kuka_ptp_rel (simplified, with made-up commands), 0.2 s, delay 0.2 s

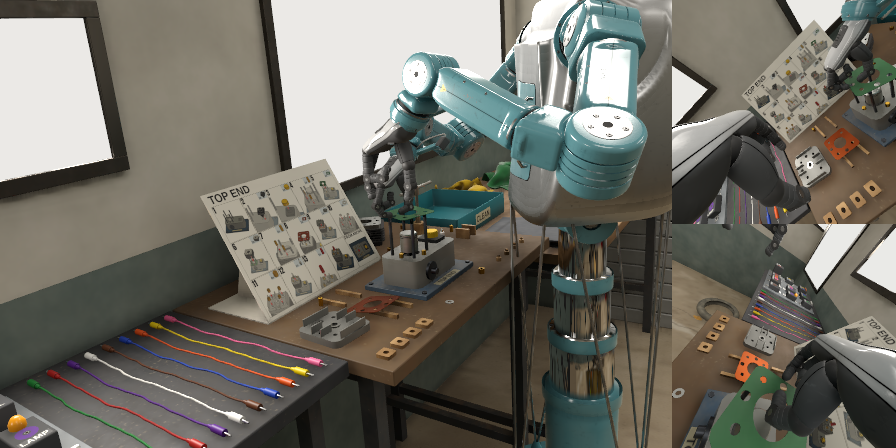R joints 40 18 -60 109 32 -72 33, 398 38 164, -9 14 -99, 78 62 2, 9, tips 17 29 106, 18 62 108, 6 44 66. L joints 19 59 -11 132 63 -79 14, 391 270 273, 0 0 -100, -87 50 0, 40, tips 15 -9 125, 15 -84 125, 6 -43 74. Torso joints 449. Base. Camera 324 1263 498, 16 -95 -26, -99 -14 -10

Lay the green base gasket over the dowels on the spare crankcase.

R: GRIP(6.8)
L: GRIP(39.9)
